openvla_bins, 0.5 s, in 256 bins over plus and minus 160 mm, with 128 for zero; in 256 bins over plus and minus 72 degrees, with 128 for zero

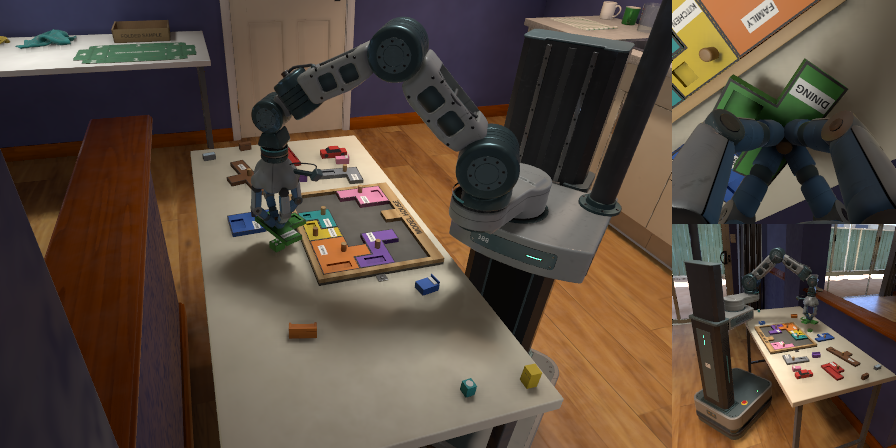R -138 -12 1132, -3 83 56, -88 24 -41, 7, tips 0 -13 156, 13 0 157, 0 13 157, -13 0 157. Base. Camera 729, 3 -83 -56

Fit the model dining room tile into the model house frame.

215 110 160 130 86 100 0 128 128 128 128 128 128 128 128 128 128 128 128 128 128 128
